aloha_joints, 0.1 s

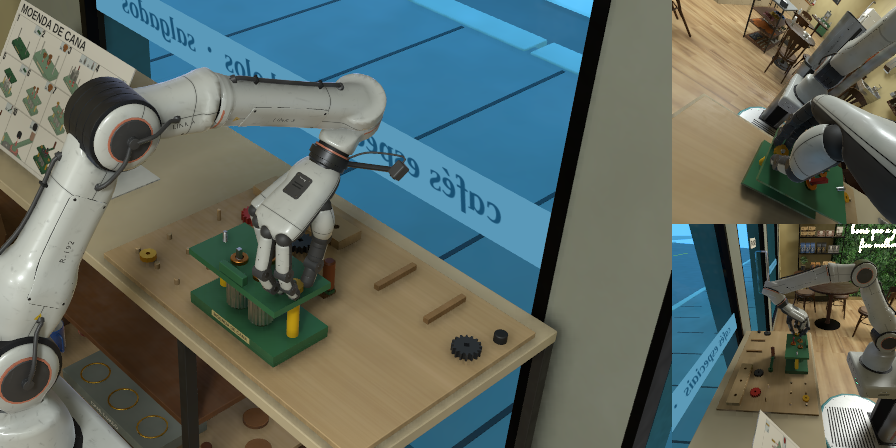R joints 6 24 84 -58 139 120, 509 -87 151, 0 -1 -100, -100 -1 0, 18, tips 24 45 176, 34 82 178, 8 88 178, -14 60 80, -31 59 72. Torso joints 506. Base. Camera -379 -1063 1176, 58 58 -57, 73 -68 5
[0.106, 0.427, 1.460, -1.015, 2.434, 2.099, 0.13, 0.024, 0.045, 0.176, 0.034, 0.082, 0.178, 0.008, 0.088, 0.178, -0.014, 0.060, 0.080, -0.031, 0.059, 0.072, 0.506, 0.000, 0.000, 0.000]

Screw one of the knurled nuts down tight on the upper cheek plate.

[0.111, 0.431, 1.453, -1.004, 2.444, 2.116, 0.00, 0.028, 0.073, 0.166, 0.031, 0.069, 0.172, 0.008, 0.068, 0.169, -0.015, 0.060, 0.080, -0.030, 0.059, 0.073, 0.506, 0.000, 0.000, 0.000]
